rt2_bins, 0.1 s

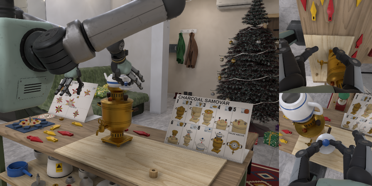R 525 -139 371, 60 22 -77, 36 -93 1, 15, tips 0 -16 145, 23 78 145, 0 16 146, -23 78 145. L 525 223 281, 0 -1 -100, 100 -5 0, 40, tips 0 30 145, 23 -100 131, 0 -28 146, -23 -100 131. Base. Camera -381 -818 536, 82 54 -19, 55 -83 1

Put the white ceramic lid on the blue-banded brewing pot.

0 124 137 146 128 128 128 254 128 128 128 128 128 128 128 128 128 128 128 128 128 128 128 128 128 128 176 128 128 128 128 128 128 128 128 128 128 128 128 128 128 128
